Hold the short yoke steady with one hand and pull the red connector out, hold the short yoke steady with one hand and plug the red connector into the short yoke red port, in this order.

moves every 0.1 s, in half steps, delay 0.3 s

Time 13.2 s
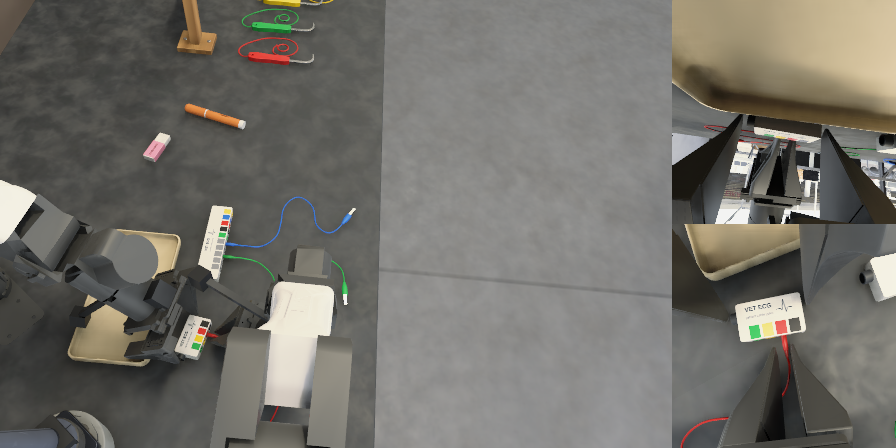C556 R474691324446584509525505597013 L465690321568571483524501597075

R520444497 L493468501
R518444496500500500525 L487458502
R515452497 L478448506
R513466498 L467444509
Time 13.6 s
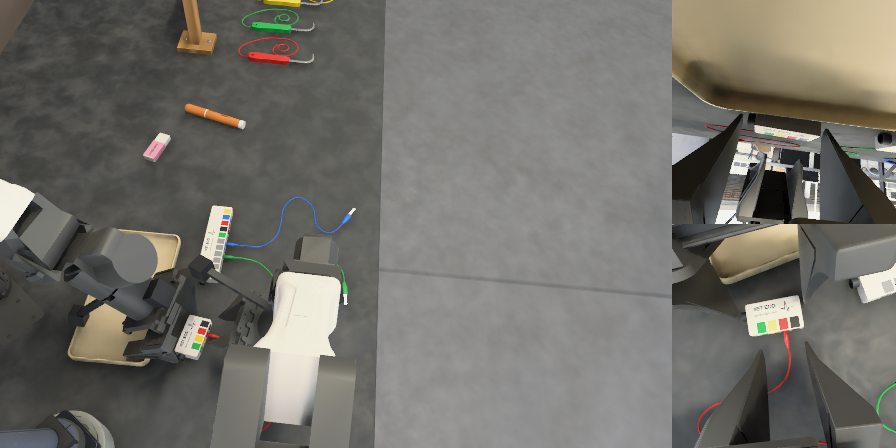C556 R476684324447584509524505597039 L464690321568572483524501597075

R507480499 L458444509
L457450508
L461460508
L472472505
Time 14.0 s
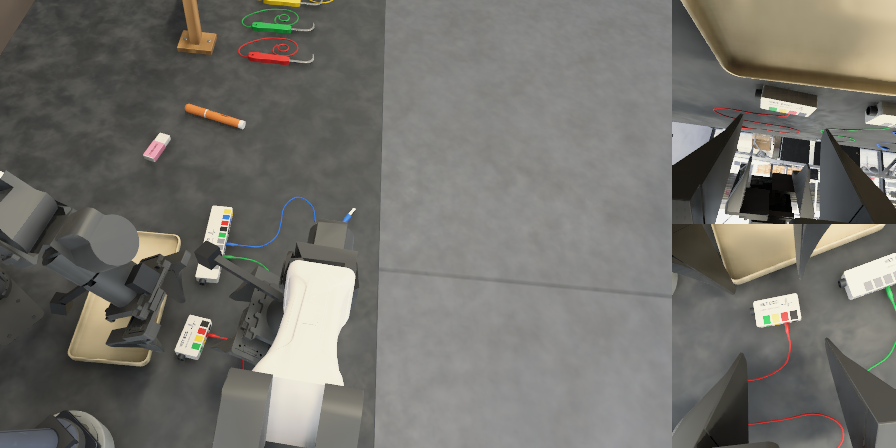C556 R479675323447584509524506597075 L461682322568571483524501597075

L485484503
hold
L498494499
hold
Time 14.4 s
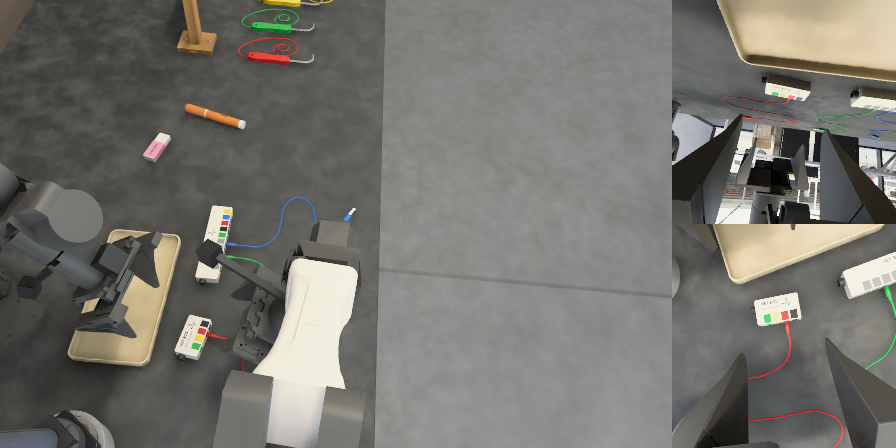C556 R480674323447584508524506597075 L453673324568571483524501597075

hold
hold
hold
hold
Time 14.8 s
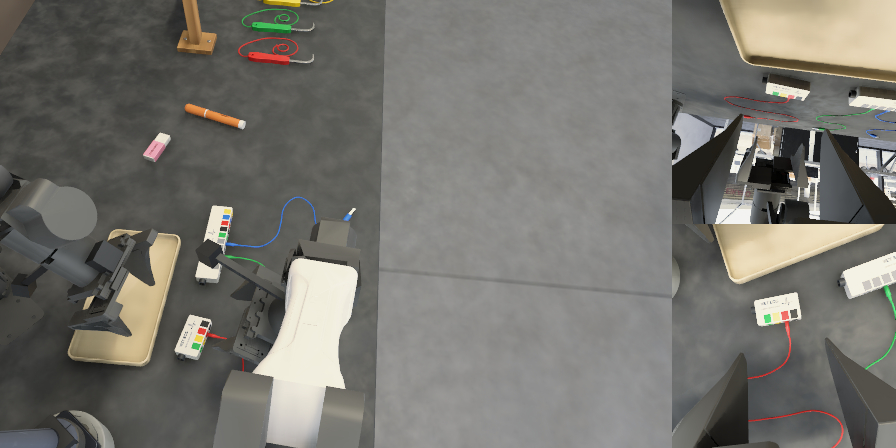C556 R480674323447584508525506597075 L451672324568571483524501597075

hold
hold
hold
hold
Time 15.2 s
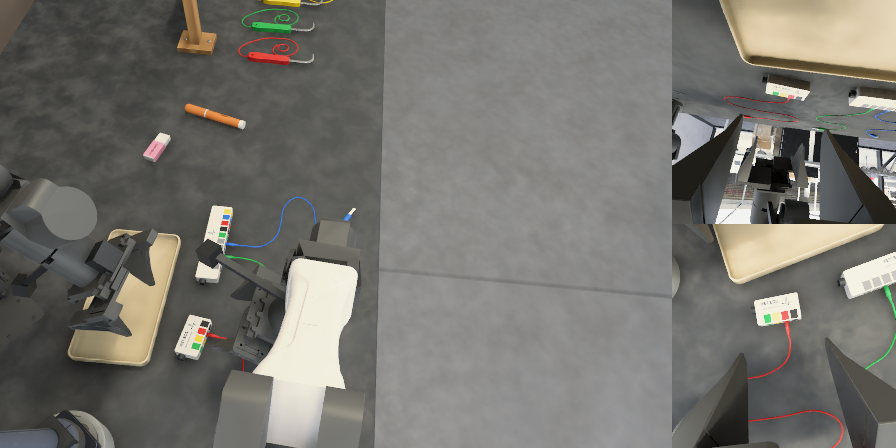C556 R480674323447584508525506597075 L451672324568572483524501597075

hold
hold
hold
hold
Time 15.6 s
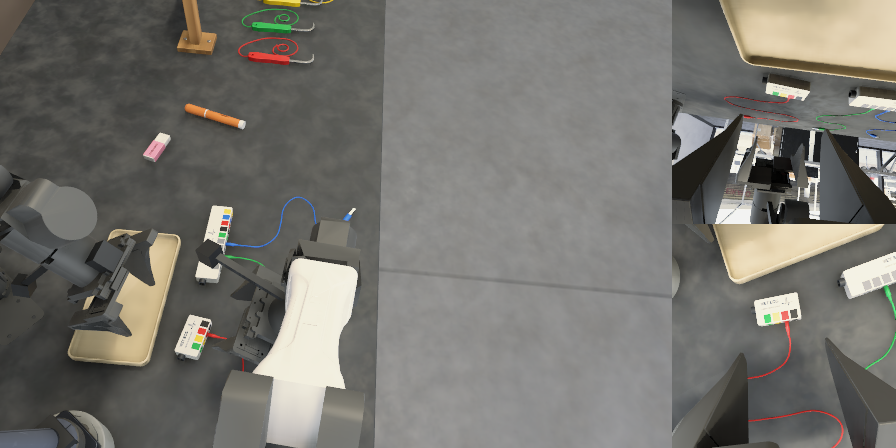C556 R480674323447584508525506597075 L451672324568572483524501597075

done
